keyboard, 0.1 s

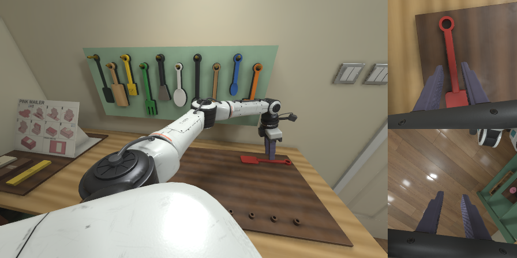R 376 306 -305, 0 100 0, -35 0 94, 34. L 381 426 506, 26 97 -3, -11 0 -99, 34. Base. Head 70 29. Camera 487, 0 48 88, 100 0 0

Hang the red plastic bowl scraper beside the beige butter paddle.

L> d2 f9 s1
